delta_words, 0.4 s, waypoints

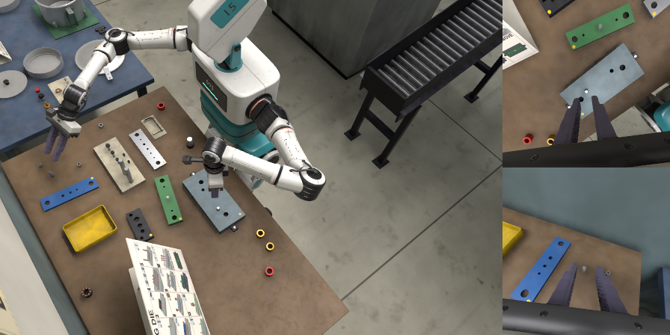R -659 1339 830, -44 74 -52, -76 0 65, 36. L -39 1270 664, 0 100 0, -12 0 99, 23. Base. Camera 1453, 6 86 51, 100 -7 0

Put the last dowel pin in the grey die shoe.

R left 23 down 71 near 29 tipnear 1 ccw 2 L right 0 B500500500
